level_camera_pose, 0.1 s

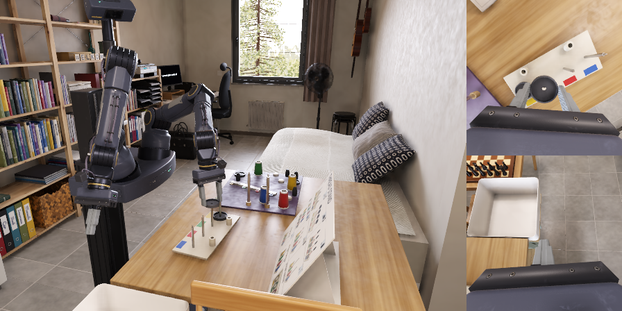R -420 511 855, -9 85 -52, -98 0 17, 0. L -78 529 1093, 10 98 -15, -83 0 -56, 56. Base. Camera 1465, 0 31 95, 100 0 0
R395628464491585448402500517000 L480632523510598485417500444056 B500500500

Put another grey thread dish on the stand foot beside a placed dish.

R395628464491585447402500517000 L480635523510598485417500444045
